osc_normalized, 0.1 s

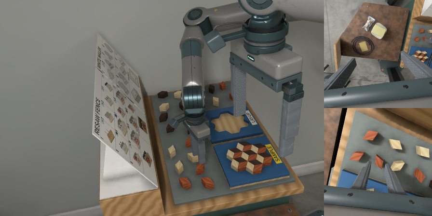R 578 -242 96, 0 0 -100, -3 -100 0, 39. L 646 198 549, 0 0 -100, 0 -100 0, 128. Base. Camera 965 610 955, -26 -79 -56, -91 39 -13

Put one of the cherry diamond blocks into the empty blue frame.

[0.000, -0.003, -0.005, 0.000, 0.000, 0.000, 0.39, 0.000, 0.000, 0.000, 0.000, 0.000, 0.000, -1.00, 0.000, 0.000, 0.000]
